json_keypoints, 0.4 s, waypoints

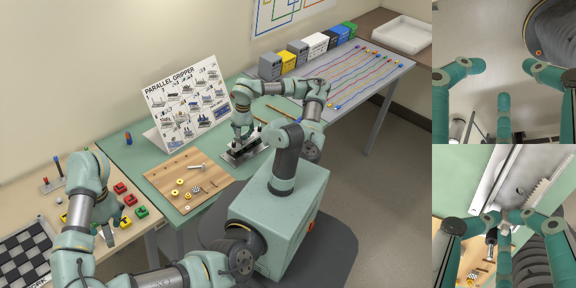R 356 -399 102, -2 0 -100, -96 28 2, 11, tips 0 -12 146, 12 8 146, -12 8 146. L 353 321 298, 0 0 -100, 0 -100 0, 50, tips 0 33 147, 29 -16 147, -29 -17 146. Base. Camera -174 647 1130, 39 -63 -67, -84 -55 3
{"right": {"points": [358.6, -399.5, 221.9, 371.2, -403.8, 101.6, 341.2, -395.0, 102.2], "thumb": [0.0, -11.9, 145.8], "index": [12.4, 7.6, 146.1], "middle": [-12.2, 7.8, 145.9]}, "left": {"points": [353.7, 320.6, 418.4, 353.5, 285.7, 298.4, 353.4, 355.8, 298.5], "thumb": [0.0, 33.2, 146.8], "index": [28.6, -16.3, 146.6], "middle": [-28.7, -16.5, 146.1]}, "base": [0.0, 0.0, 0.000]}

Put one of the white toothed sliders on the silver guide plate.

{"right": {"points": [356.5, -399.7, 221.5, 363.7, -402.3, 101.4, 344.5, -396.7, 101.8], "thumb": [0.0, -3.9, 141.8], "index": [-2.3, 2.3, 138.2], "middle": [1.6, 2.1, 138.8]}, "left": {"points": [353.7, 320.5, 418.5, 353.5, 285.3, 298.4, 353.4, 355.8, 298.5], "thumb": [0.0, 33.4, 146.9], "index": [28.9, -16.4, 146.7], "middle": [-28.7, -16.6, 146.0]}, "base": [0.0, -0.1, 0.000]}
